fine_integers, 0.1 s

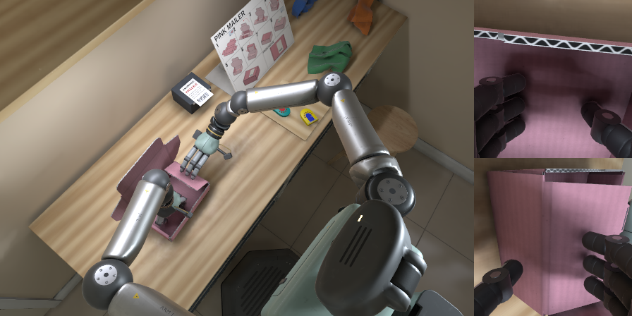R 578 -74 908, -4 80 -60, -20 59 79, 54, tips 0 -37 145, 23 34 146, 0 35 147, -23 36 146. L 542 76 841, 0 0 -100, -17 99 0, 51, tips 0 35 145, 23 -33 147, 0 -33 146, -23 -33 147. Base. Camera 214 185 1999, 23 -33 -91, -75 -66 5
57752,-7447,90755,-3013,27514,13719,5431,0,-3694,14475,2303,3423,14616,0,3507,14658,-2303,3595,14608,54238,7606,84067,-2663,31287,-68,5066,0,3512,14533,2303,-3265,14661,0,-3325,14646,-2303,-3283,14679,0,0,0

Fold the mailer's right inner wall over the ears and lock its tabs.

57676,-5819,91189,-3210,27372,13015,5506,0,-3698,14476,2303,3644,14630,0,3542,14663,-2303,3580,14656,54176,7617,83129,-2652,31345,-250,4695,0,3106,14558,2303,-3277,14739,0,-3329,14674,-2303,-3251,14675,-2,11,0
